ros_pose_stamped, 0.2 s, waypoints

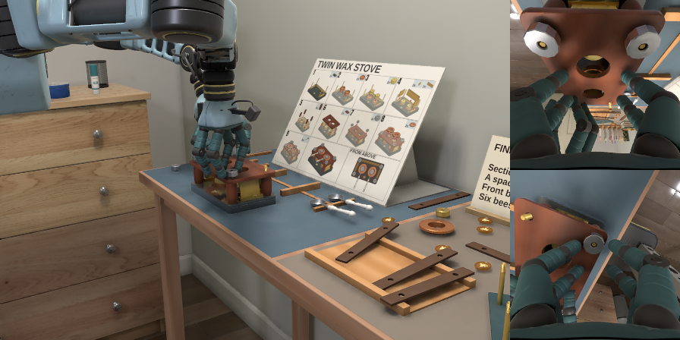R 394 -213 906, -1 0 -100, -93 -37 1, 31, tips 18 -24 131, 19 24 131, -19 23 131, -19 -23 131. L 446 -133 911, 0 -48 -88, 100 0 0, 61, tips 19 38 131, 19 -39 131, -19 -38 131, -19 38 131. Base. Camera -62 -1103 1179, 49 83 -27, 85 -52 -3
right_pose: {position: {x: 0.3940, y: -0.2135, z: 0.9060}, orientation: {x: 0.828, y: -0.561, z: -0.003, w: 0.001}}
right_gripper: {position: 0.0312}
right_thumb: {thumb_x: 0.0183, thumb_y: -0.0238, thumb_z: 0.1307}
right_index: {index_x: 0.0186, index_y: 0.0236, index_z: 0.1312}
right_middle: {middle_x: -0.0186, middle_y: 0.0231, middle_z: 0.1312}
right_ring: {ring_x: -0.0186, ring_y: -0.0231, ring_z: 0.1308}
left_pose: {position: {x: 0.4464, y: -0.1327, z: 0.9110}, orientation: {x: 0.687, y: 0.684, z: -0.173, w: 0.174}}
left_gripper: {position: 0.0607}
left_thumb: {thumb_x: 0.0186, thumb_y: 0.0382, thumb_z: 0.1311}
left_index: {index_x: 0.0186, index_y: -0.0387, index_z: 0.1307}
left_middle: {middle_x: -0.0186, middle_y: -0.0376, middle_z: 0.1309}
left_ring: {ring_x: -0.0186, ring_y: 0.0378, ring_z: 0.1311}
base: {forward: 0.0000, left: 0.0000, turn_left: 0.000}

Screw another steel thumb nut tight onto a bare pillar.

right_pose: {position: {x: 0.3864, y: -0.2209, z: 0.9054}, orientation: {x: 0.958, y: -0.286, z: -0.002, w: -0.002}}
right_gripper: {position: 0.0314}
right_thumb: {thumb_x: 0.0183, thumb_y: -0.0237, thumb_z: 0.1308}
right_index: {index_x: 0.0186, index_y: 0.0242, index_z: 0.1305}
right_middle: {middle_x: -0.0186, middle_y: 0.0233, middle_z: 0.1304}
right_ring: {ring_x: -0.0186, ring_y: -0.0232, ring_z: 0.1306}
left_pose: {position: {x: 0.4463, y: -0.1326, z: 0.8984}, orientation: {x: 0.688, y: 0.682, z: -0.175, w: 0.173}}
left_gripper: {position: 0.0457}
left_thumb: {thumb_x: 0.0196, thumb_y: 0.0356, thumb_z: 0.1318}
left_index: {index_x: 0.0186, index_y: -0.0349, index_z: 0.1318}
left_middle: {middle_x: -0.0186, middle_y: -0.0374, middle_z: 0.1309}
left_ring: {ring_x: -0.0186, ring_y: 0.0383, ring_z: 0.1310}
base: {forward: 0.0001, left: 0.0001, turn_left: 0.000}
